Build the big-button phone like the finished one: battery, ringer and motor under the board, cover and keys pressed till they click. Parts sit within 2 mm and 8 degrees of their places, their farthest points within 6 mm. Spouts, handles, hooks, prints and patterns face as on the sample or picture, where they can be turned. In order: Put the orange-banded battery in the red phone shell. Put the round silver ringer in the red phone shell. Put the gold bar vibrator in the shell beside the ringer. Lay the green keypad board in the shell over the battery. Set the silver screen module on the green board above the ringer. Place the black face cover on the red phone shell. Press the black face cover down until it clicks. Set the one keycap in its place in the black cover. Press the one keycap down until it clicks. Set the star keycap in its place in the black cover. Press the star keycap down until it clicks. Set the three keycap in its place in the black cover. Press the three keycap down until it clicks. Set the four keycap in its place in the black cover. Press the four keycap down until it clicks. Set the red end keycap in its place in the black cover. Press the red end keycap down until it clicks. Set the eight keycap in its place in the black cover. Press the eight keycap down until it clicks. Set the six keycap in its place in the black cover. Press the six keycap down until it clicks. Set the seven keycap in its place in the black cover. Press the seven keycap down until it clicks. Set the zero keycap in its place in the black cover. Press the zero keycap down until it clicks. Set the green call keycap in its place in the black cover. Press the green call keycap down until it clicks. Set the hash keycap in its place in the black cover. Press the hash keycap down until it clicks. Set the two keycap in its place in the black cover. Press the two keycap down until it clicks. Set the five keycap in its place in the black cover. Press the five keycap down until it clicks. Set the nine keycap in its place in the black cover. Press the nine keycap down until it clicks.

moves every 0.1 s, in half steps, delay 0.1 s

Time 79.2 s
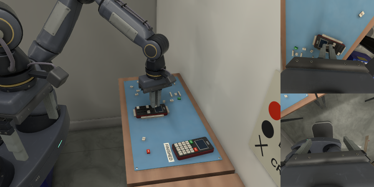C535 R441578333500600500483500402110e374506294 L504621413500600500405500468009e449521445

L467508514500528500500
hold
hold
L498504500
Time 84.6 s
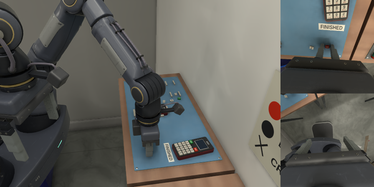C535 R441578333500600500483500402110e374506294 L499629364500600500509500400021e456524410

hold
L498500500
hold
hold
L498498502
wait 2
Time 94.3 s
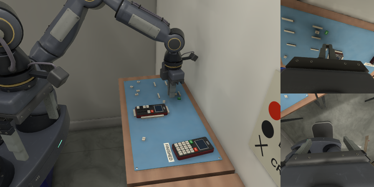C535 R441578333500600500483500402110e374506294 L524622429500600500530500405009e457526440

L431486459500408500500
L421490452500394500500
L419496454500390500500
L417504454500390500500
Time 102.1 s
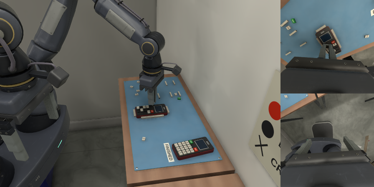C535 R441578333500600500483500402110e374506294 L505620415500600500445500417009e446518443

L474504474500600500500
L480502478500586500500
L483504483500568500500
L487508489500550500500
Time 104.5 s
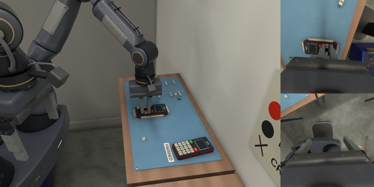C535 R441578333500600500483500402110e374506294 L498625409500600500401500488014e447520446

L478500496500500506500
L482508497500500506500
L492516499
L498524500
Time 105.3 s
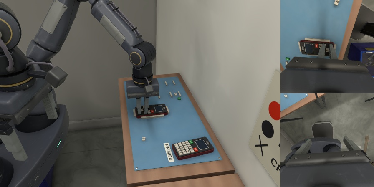C535 R440578333500600500483500402110e374506294 L496625408498600500401498488013e447519445

hold
L496506500
L496482504500498504505
L492470522498488502500
L487466545498476500500
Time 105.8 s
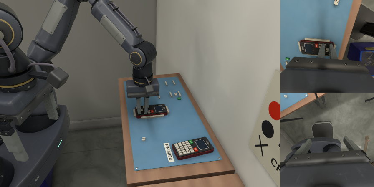C535 R441579333500600500482500402110e374506294 L496625409497600500401497487014e446519446

L478474585500456500500
L474480612502440498500
L469488628500430498500
L469496628500430498500
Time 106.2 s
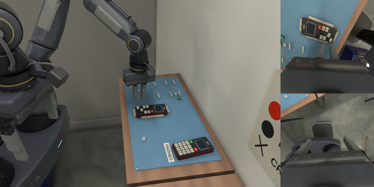C535 R441578333500600500483500402110e374506294 L492619424498600499409498460018e435514450

L469506628502430498500
L471514622504434498500
L475524600502446500500
L483530567502462500500
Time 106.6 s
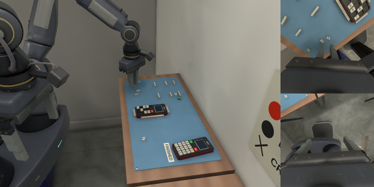C535 R441578333500600500483500402110e374506294 L486620450500600499439499421018e425512454

L492522533
L495508512502494500500
hold
hold
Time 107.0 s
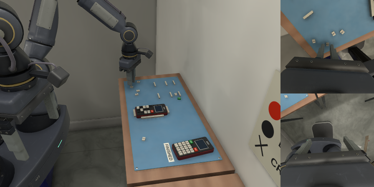C535 R441578333500600500483500402110e374506294 L484624460500600500454500411018e426513456

L498510496
L498522496500502498500
L498524496
L498516498500502500500
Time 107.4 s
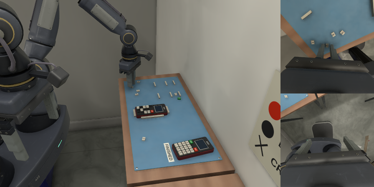C535 R441578333500600500483500402110e374506294 L484627459500600500453500412018e428513456

L496508500
L498502500
hold
L498498500500500500488
L498498500
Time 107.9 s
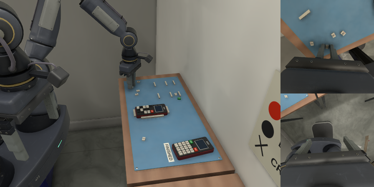C535 R441578333500600500483500402110e374506294 L484629459500600500452500412018e429514456

hold
hold
hold
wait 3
L498474500
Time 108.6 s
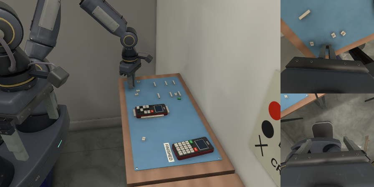C535 R441578333500600500483500402110e374506294 L484629459500600500453500412009e429514456

L498452496500502500500
L504450472500518498500
L512466441500536500500
L523478405500560500500
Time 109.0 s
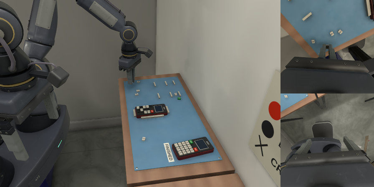C535 R441578333500600500483500402110e374506294 L484622457500600500448500414009e425512455

L531484376500578500500e531508492
L532496362500588500500
L530508366500586500500
L524518385500572500500
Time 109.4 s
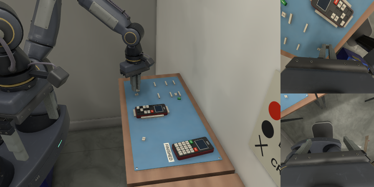C535 R441578333500600500483500402110e374506294 L490619434500600500414500450009e431513453

L516522421500550500500
L507514458498526500500
L501506484
hold
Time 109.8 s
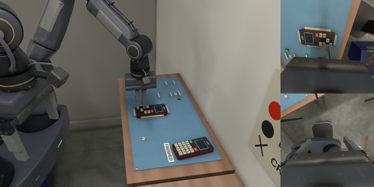C535 R441578333500600500483500402110e374506294 L494623416499600500401500487009e441517449

L498500502500500498500
hold
hold
L498504500
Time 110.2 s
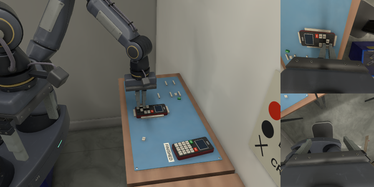C535 R441578333500600500483500402110e374506294 L494623416500600500401500488009e441517449

L498508500
L498510500
L498508502500500500505
hold
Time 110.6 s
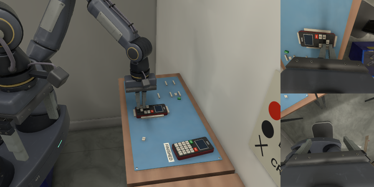C535 R441578333500600500483500402110e374506294 L494625416500600500401500488009e442518449

hold
hold
hold
hold
L498494500
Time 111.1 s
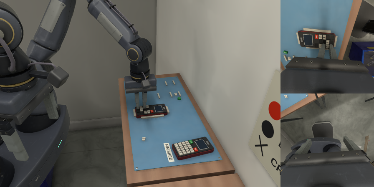C535 R441578333500600500483500402110e374506294 L494625416500600500401500488014e442518449

L496490500
L486492499500500504500
L476498498499500508500
L480508499
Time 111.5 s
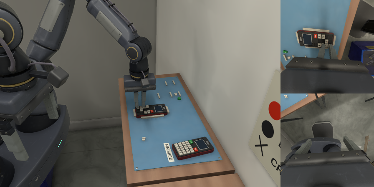C535 R441578333500600500483500402110e374506294 L493624416498600500401498488014e442517449

L490516497
L498526500
L498534500
L498536500
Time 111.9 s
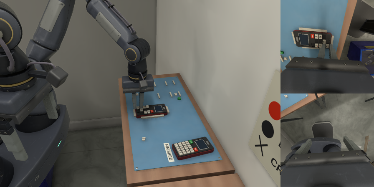C535 R440578333500600500483500402110e374506294 L491625416498600500401498488013e442517449

hold
hold
hold
L496506500
L496482502500502506509
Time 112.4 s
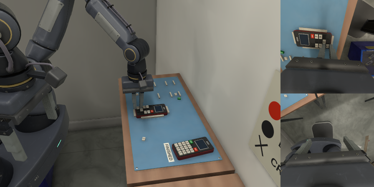C535 R440578333500600500483500402110e374506294 L491625416499600500401499487013e442517449

L499470520500506504500
L498466548498510500500
L498472588498520498500
L499480618500528498500
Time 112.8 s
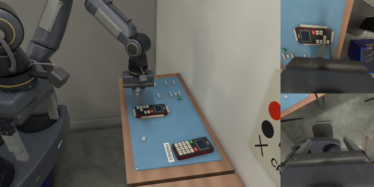C535 R441578333500600500483500402110e374506294 L491621421497600500400497492022e438516451

L500488636500532496500
L500496636500532496500
L500506636500534498500
L500516632502534498500
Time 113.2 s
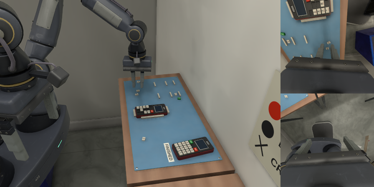C535 R441578333500600500483500402110e374506294 L492618446499600499401499512022e429515458

L499526602500526498500
L499530572500518498500
L498520534
hold
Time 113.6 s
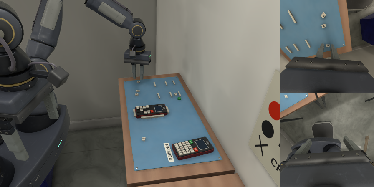C535 R441578333500600500483500402110e374506294 L492623468500600499405500530022e429518464

hold
hold
hold
hold
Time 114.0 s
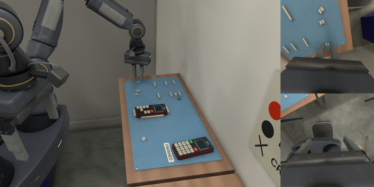C535 R441578333500600500483500402110e374506294 L492624470500600500405500531022e429518464

L498510498
L498522496
L498524498500502500500
L498516498
L498508500
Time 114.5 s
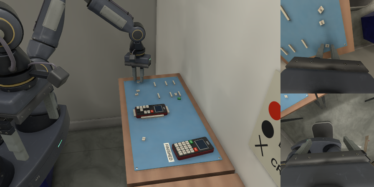C535 R441578333500600500483500402110e374506294 L492628470500600500405500532022e431520465

hold
hold
L498498498500500498486
hold
